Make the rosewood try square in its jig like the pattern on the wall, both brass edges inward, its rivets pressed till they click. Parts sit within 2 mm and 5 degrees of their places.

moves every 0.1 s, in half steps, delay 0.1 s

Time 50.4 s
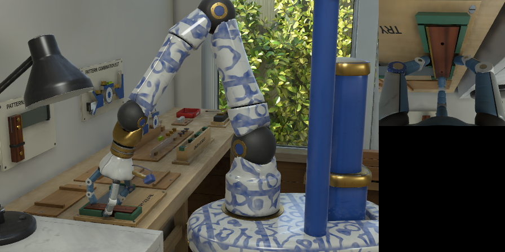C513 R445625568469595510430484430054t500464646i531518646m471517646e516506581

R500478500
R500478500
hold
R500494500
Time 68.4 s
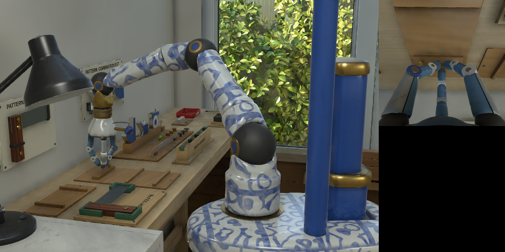C513 R431620648494600505428499431007t500489647i511505647m489506646e510533626

R519478376511500525500e550418421
R518484367504498520500e536430417
R515490366498498513500e521448428
R514494368491498505500
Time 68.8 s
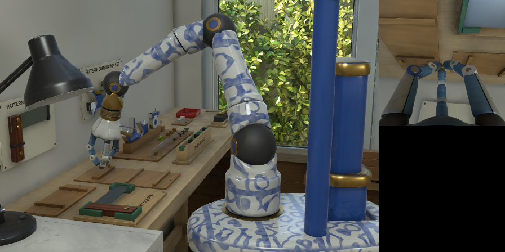C513 R434615625476596514429492430007t500489647i511505647m489506646e520516610

R513496366487498498500
R511500367485500489500
R510504369486500481500
R508508373486498475500e453514499
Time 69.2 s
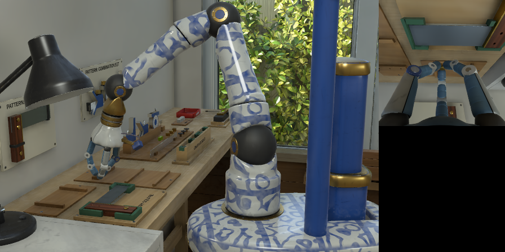C513 R437614598476597508429488431007t500489647i511505647m489506646e521510598

R508512389489498472500
R506514410492500473500
R502514439496500480500
R502512463497500487500
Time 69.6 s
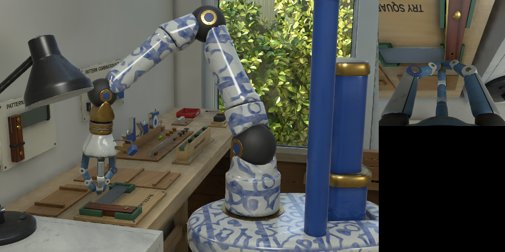C513 R440617575494600501428496431007t500489647i511505647m489506646e510513597

R503506482
hold
R499500499499500499500
R500500500
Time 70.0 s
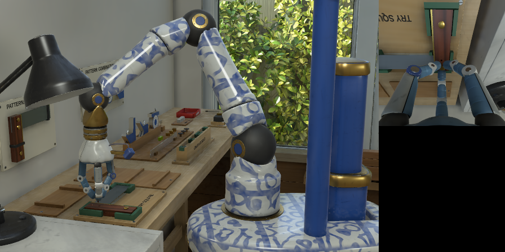C513 R440618569499600500428500431007t500489647i511505647m489506646e506515597

hold
R500500500
hold
hold
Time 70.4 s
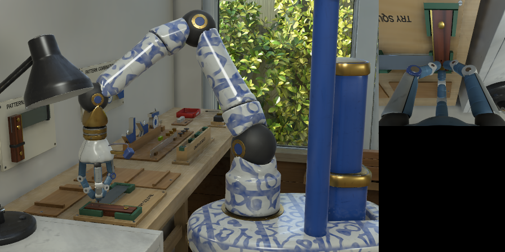C513 R440618569500600500428500431007t500489647i511505647m489506646e505515597

R504504499
R507510499
R506510500
R500508500
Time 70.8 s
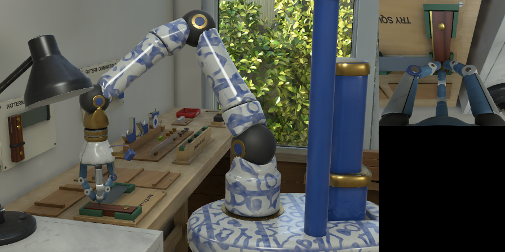C513 R441620569500600500428500431007t500489647i511505647m489506646e505515597

R496506501
R496506501
R499506501501498501500
R501506499
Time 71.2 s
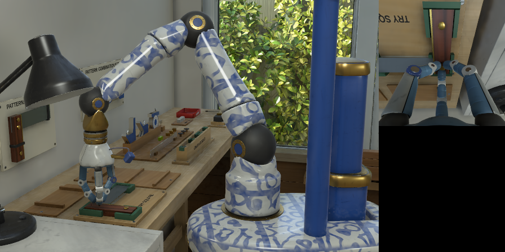C513 R441621569500600500428500431007t500489647i511505647m489506646e504516598

R501504499
hold
hold
R500502500t500504498i495498498m505496497
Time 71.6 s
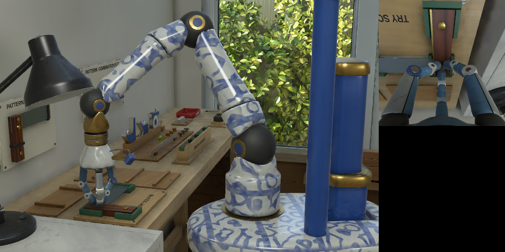C513 R441622569499600500428500430007t500489647i511505647m489506646e504516598

Rt500501499i498499499m502499499
R500502500t500499500i501500500m499500500
Rt500499500i501501500m499501500
Rt500498500i502501500m498501500
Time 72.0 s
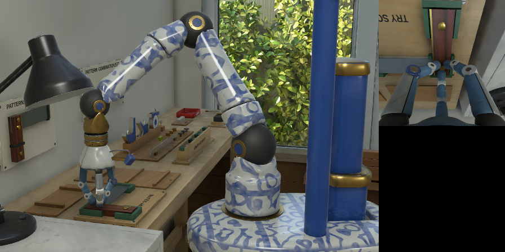C513 R441622569499600500428500430010t500488647i512506647m488506647e504516598

Rt500498500i502501500m498501500
Rt500495500i504502500m496502500
Ri503502500m498502500
hold
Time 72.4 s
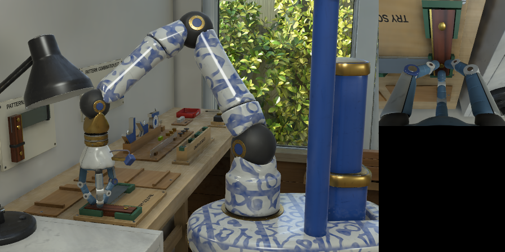C513 R441622569499600500428500430016t500484647i514507647m485508647e504516598

hold
hold
R499494499
R496490498497500503500
R491488492494500505500
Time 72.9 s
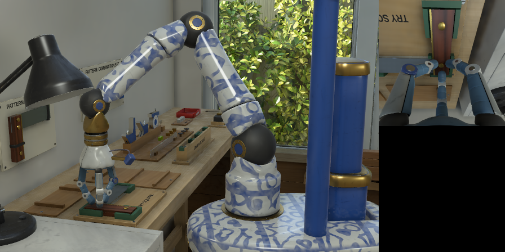C513 R441622569499600500428500430019t500482647i516508647m485509647e504516598

R486492491493500507500
R487496488493500507500
R489502491494500505500
R496506496497500505500
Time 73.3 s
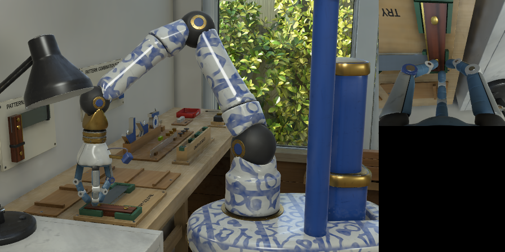C513 R438621567495600495428493431019t500482647i516508647m485509647e505516599

R499512499
R500518500
R499528499
R499534499t500497502
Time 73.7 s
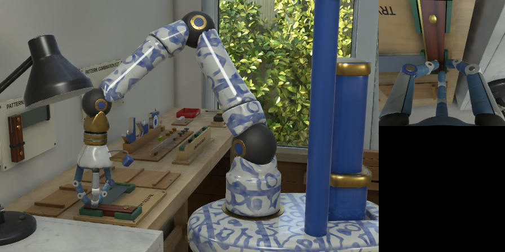C513 R438622567493600495428491431018t500485645i516508647m485509647e504516599

R495538497t500495503e479518513
R493536495497500500500t500493505
Rt500490507
Rt500489508m499500500
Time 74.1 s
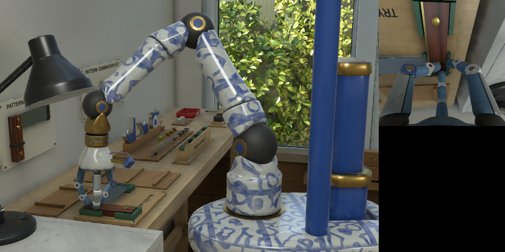C513 R439623568494600495428493431015t500489641i516508647m485509646e503517600

Rt500487509
Rt500483510i502502500m497501500
R491522492t500482510
R491512492t500480510m498501500
R493502495t500480509
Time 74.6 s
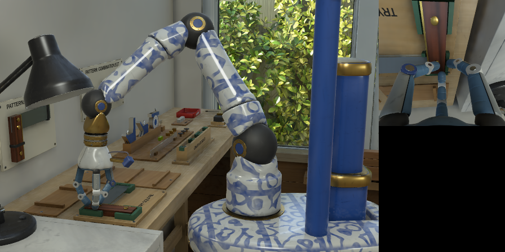C513 R438622567494600495428493431020t500485644i517510647m483510646e503517600

R497492500497500503500t500481508
R499480511500500506500t500483506
R502470530502500511500
R500464564506500519500t500505498
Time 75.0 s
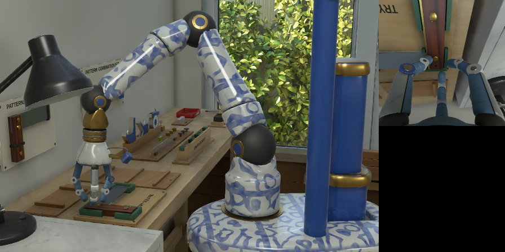C513 R437619568492600495428491431033t500467652i518510647m482510647e506516599

R500466599511502525500t500512495
R498474622516502524500t500513495e564478500
R499482629516502518500t500508496
R497490633515502511500
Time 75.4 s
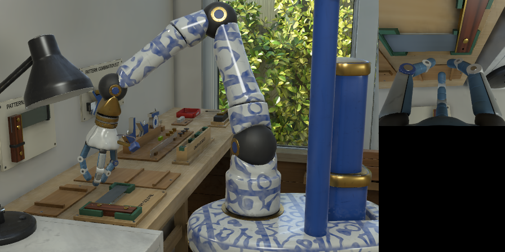C513 R436613589476597503430485430026t500478648i518510647m482510647e519510598

R495494633514502507500
R495498633511502501500
R496502634510502496500
R495506633506500489500e490542567
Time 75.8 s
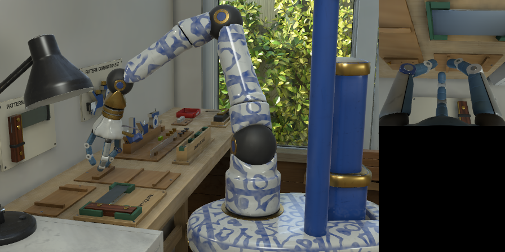C513 R435611617473596511429488430024t500480646i518510647m482510647e523512604

R493508634502500485500e481556578
R492514633496502480500e470570580
R492518627490502477500
R492524609486500475500
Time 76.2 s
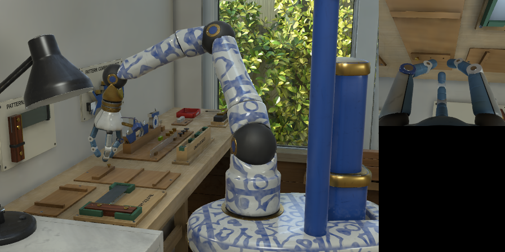C513 R434613644484598509428495430024t500480646i518510647m482510647e520523620

R495526588487500477500
R495524555491500484500
R497520530494500490500
R498514513
